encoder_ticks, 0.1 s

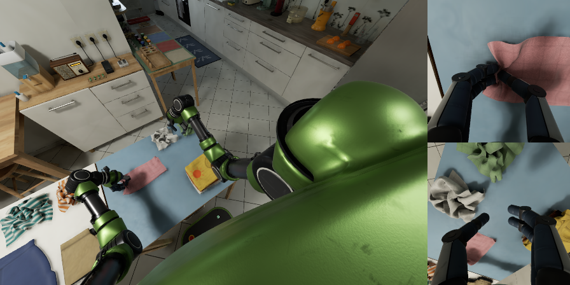R joints -1 21 97 25 -86 144, 627 -167 966, 0 -1 -100, -74 -67 0, 32, tips 0 -25 146, 12 24 147, -12 24 147. L joints 11 16 82 41 -101 89, 563 245 836, 1 0 -100, 6 -100 0, 0, tips 0 7 143, 12 -9 145, -12 -9 145. Torso joints 658. Base. Camera 91 -39 1649, 43 -31 -85, -58 -82 0
2038,2290,3149,2331,1069,3686,32,0,-25,146,12,24,147,-12,24,147,2177,2230,2982,2511,902,3060,0,0,7,143,12,-9,145,-12,-9,145,658,0,0,2048

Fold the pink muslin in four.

2038,2290,3149,2331,1068,3687,32,0,-25,146,12,24,147,-12,23,146,2174,2228,3006,2513,891,3084,0,0,2,140,12,-3,143,-12,-4,143,658,0,0,2048
